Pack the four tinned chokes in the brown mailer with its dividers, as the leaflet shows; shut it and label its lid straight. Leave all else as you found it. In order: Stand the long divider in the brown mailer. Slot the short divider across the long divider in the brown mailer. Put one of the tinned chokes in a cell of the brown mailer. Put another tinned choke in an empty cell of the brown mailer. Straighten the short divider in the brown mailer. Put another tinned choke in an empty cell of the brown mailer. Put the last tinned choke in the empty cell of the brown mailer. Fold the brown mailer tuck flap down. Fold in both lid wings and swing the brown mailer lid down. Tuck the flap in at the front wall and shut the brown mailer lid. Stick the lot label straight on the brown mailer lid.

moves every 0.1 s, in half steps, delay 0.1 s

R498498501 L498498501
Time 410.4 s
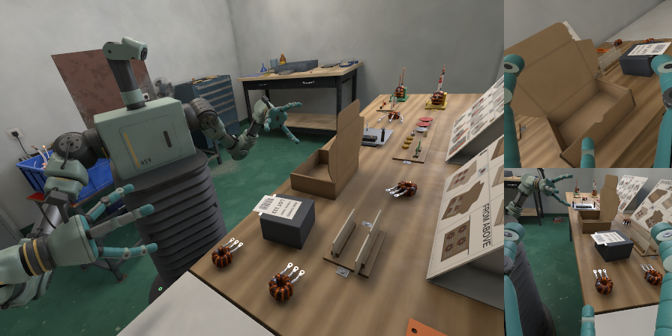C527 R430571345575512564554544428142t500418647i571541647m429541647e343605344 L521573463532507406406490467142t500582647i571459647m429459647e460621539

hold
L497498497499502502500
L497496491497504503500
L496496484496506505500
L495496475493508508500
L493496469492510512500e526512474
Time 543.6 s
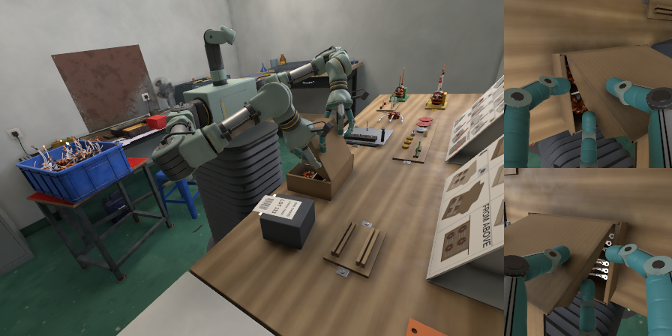C527 R533585412544585527422552465046t500468647i527516646m475514645e442556380 L564585452487586450488449415046t500532647i527484646m474487646e587532550

Rm498500501 Lm497500501
Rt500501499
Lt500499499m496499501
Rt500502500m498500501
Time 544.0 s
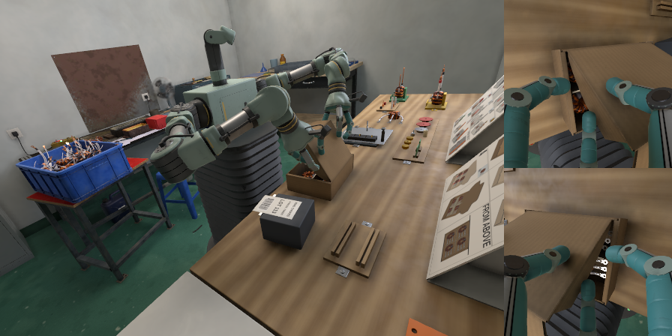C527 R533586412544585527422552465046t500468646i527516646m474515646e441556380 L564585453487586450488449415046t500532647i527484646m473486647e588532551

R497498503 L495500503
R489504507497500497500 L489504509497500497500m498500500
R478510510493500494500 L481510515493500494500m498500500
R469516514492500491500m498499501 L478516525493500489500
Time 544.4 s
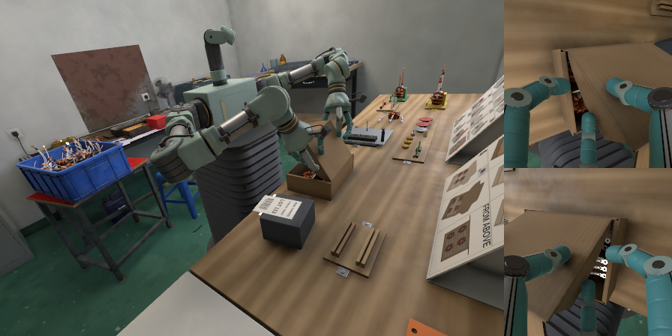C527 R532586412545585526423552464047t500469647i527516646m473516647e440557380 L563586453487585449487448416047t500532646i527484646m472484647e588533552

R462518514491500489500 L477518529491500489500t500498500
R463522512491500487500 L478520531489500486500t500499500i499501500m500501500
R464524510489500486500t500502499m499498500 L478524531489500486500t500495499i495503499m506504499
R468526509489500486500 L479526527489500486500t500492498i491505497m510506497
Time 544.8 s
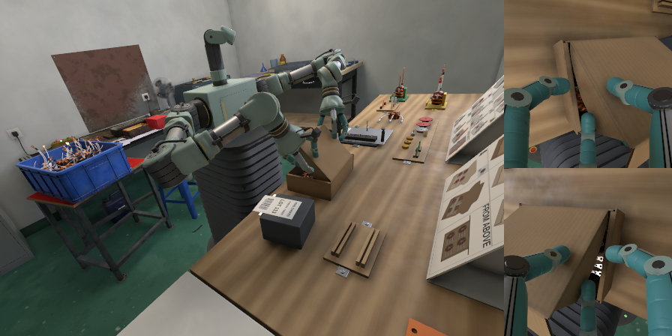C527 R528589413550584522425555462048t500468647i527516646m472517647e433560379 L560589457492584446484445418048t500533647i527485646m472484647e588535556

R472524508491500487500 L481528521491500487500t500493498i493504497m508505497e502512513
R470506495495500490500m499498499 L485520514t500501500i504498501m497498501
R467484478 L491512510495500494500
R461466461m500500499
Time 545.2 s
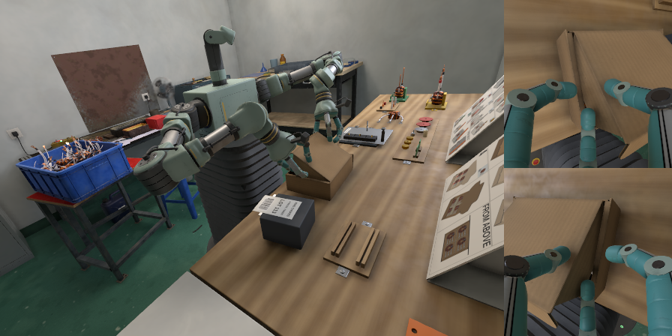C527 R523592414555581518429558459046t500470646i527516646m472515647e426563379 L558593460498581442481442420039t500531646i522487645m477487645e588536558

R461458455499498498500t500499500m501501500 Li503498501
R467458465497488495500
R475458484497478491500
R487458515495466488500 Lt500498500
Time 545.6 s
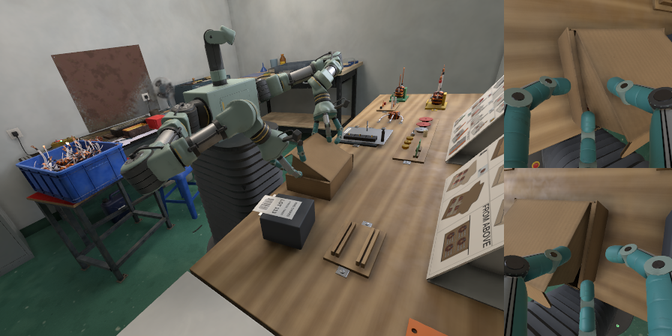C527 R518587408556580519431559457047t500469646i527516646m472515647e419560379 L558593460498581441481442421047t500533647i527485647m474485647e588537558

R499458546494458484500
R509458567495454482500
R513458577493452481500 Lt500498500
R513464577493452481500
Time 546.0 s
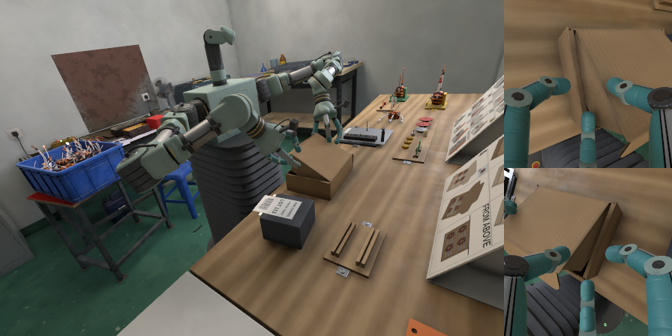C527 R518580414558576529447562442047t500469646i527516646m473515647e421559379 L558593460498581441481442421046t500532647i527484647m474485647e588537558

R512468570491452481500
R510478564493452481500 Lt500498500
R509486559493452481500
R508496557493452481500 Lt500498500
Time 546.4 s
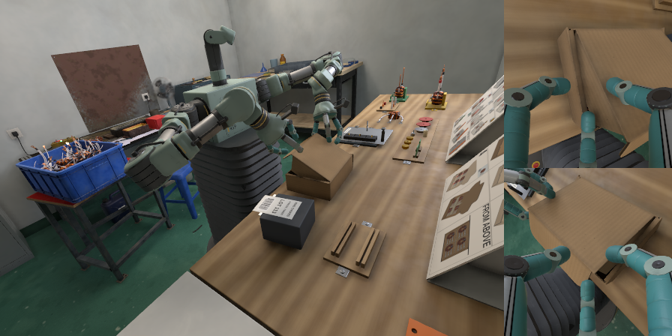C527 R520576426555572542473563427047t500469646i527516646m473515647e426560379 L558593460498581441481442421046t500532647i527484647m474485647e588537558

R510504557493452483500
R512510564493452483500 Lt500498499
R514516573493452483500
R517520582493454483500 Lt500498499
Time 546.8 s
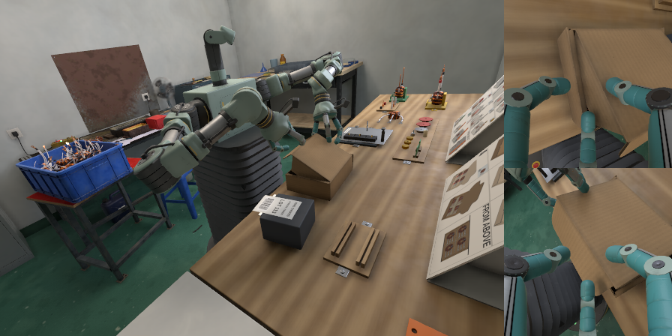C527 R522577436549569553499562421047t500469646i527516646m473515647e433563380 L558593460498581441481442421046t500531647i527484647m474485647e588537558

R517520582494458484500
R512514564497470489500
hold
hold
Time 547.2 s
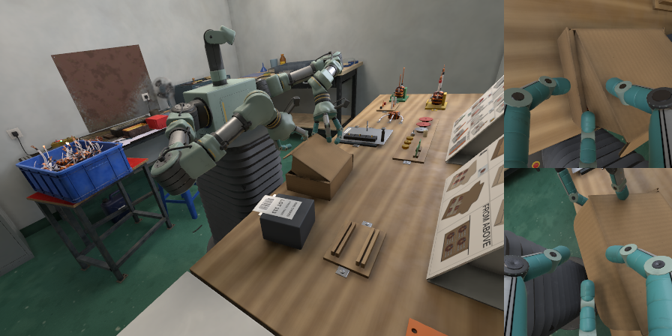C527 R524580446543567560518559421047t500469646i527516646m473515647e440566381 L558593460498581441481442421046t500531647i527484647m474485647e588537558

hold
hold
hold
R504508499 Lt500497500
R510518495
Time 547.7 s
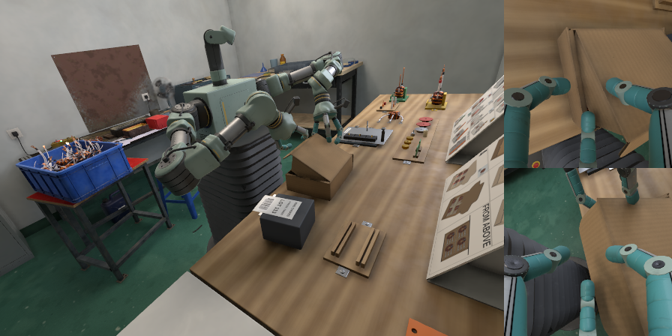C527 R524580447543567561518559422047t500469646i527516646m473515647e441566381 L558593460498581441481442421046t500531647i527484647m474485647e588536558

R516526490
R517524486
R519520487 Lt500498499
R519516487 L501496504
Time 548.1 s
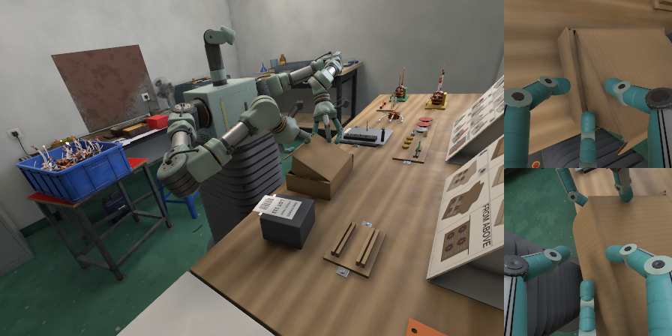C527 R527584445543567561518559422047t500469646i527515646m472514647e441568382 L558594460498581441481442421045t500530647i527484647m474485647e588537558

R514512489m501502500 L509484517
R508506494498500499500 L522472532
Rm502503500 L532460545t500500499
Rm503504500 L538456547502498501500t500501500
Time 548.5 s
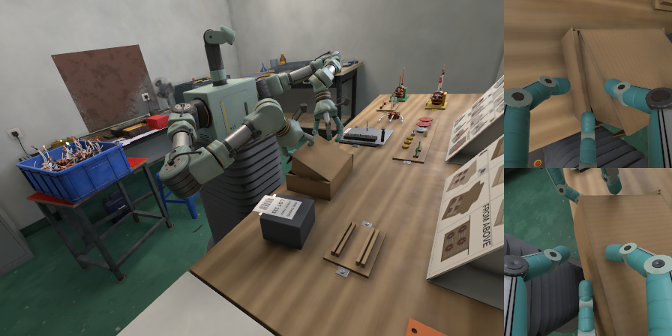C527 R529586444543567560518559421047t500469646i528514646m471514647e442569382 L560591464498581441480442421044t500529646i527484647m474485647e587536563

Ri499502500 L536458527507490506500t500502501
Ri499502501m503504500 L532464499516482511500
Ri499502501m503504500 L523472457520472516500
Rm504504500 L517478422523466520500e501452384
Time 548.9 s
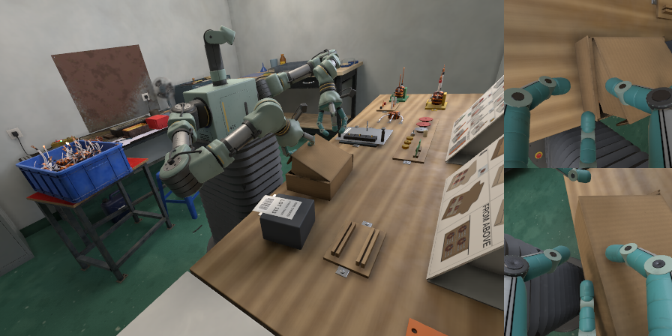C527 R529585444543567560518559421048t500469646i528515647m472515647e442569382 L566585464499585447492447416046t500531647i527484647m474485647e586533565

Ri498502500 L511484401525460522500
L506490397525458522500
Rm504503499 L500498404525458522500
L497506411523458521500
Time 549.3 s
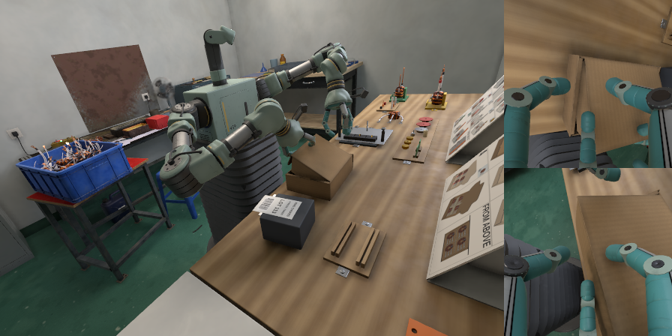C527 R529586444543567560518559421047t500469646i528515647m472516647e442569382 L568584451498590457514458410046t500531647i527484647m474485647e586526545

Ri497503500 L496516415521458521500
L499524414520456523500
Ri497502499 L500532408520456523500
Ri496502499 L503538399520456523500
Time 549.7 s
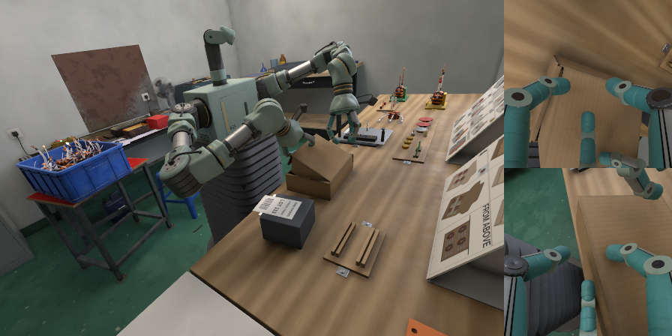C527 R529586444543567560519559421047t500469646i528516647m473516647e442569382 L568587438495594467539472412046t500531647i527484647m474485647e583526526

Rm503502499 L505542391518456522500
L505544387518456522500
L502544394518456522500
Ri496502499 L497540411516458522500
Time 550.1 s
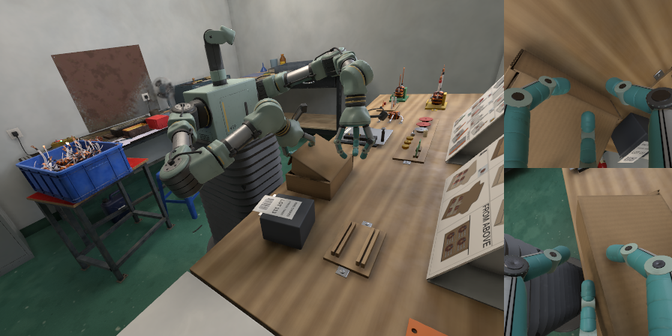C527 R529586444543567560518559421047t500469646i528516647m473516646e442569382 L569594421490597476561487422046t500531647i527484647m474485647e576532505

Ri495502499 L486538448514468517500
R500500500 L477538485507478511500
R505504497 L469536512505488506500
R511510493m502502500 L468534522
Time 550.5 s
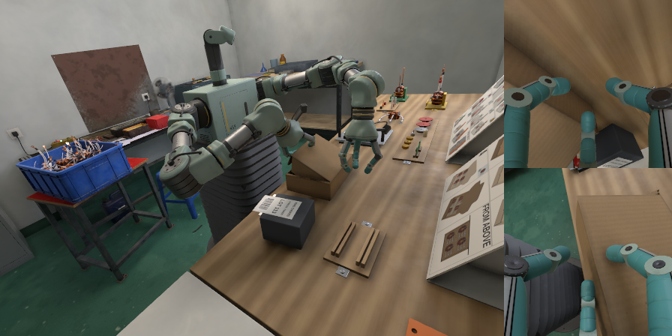C527 R529586443544567560519559421046t500469646i527515646m473515646e442569382 L565601415486597481573497431046t500531647i527484647m474485647e572537497

R513518491 L475522520
R512526493m503503500
R507528496
R502528501m504504500
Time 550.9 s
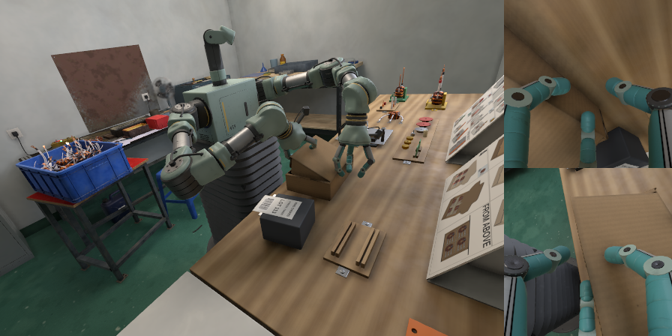C527 R531589442543567560518559421046t500469646i525515646m471515647e443570382 L563604417485597481573497432046t500531647i527484647m474485647e573538498

R499520502
Ri499504501
R494504507m506503499
R488500511i500505501
